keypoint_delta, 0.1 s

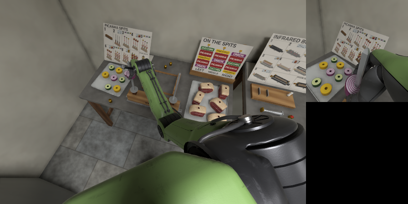R -135 607 542, -40 91 5, 2 -5 100, 48, tips 15 15 125, 24 77 125, 6 78 126, -10 40 64. Base. Camera 893, 0 87 50, 100 0 0

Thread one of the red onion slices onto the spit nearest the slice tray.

R501532500500500505500500496t500503500i500499500m500498499r500500499 B500500500
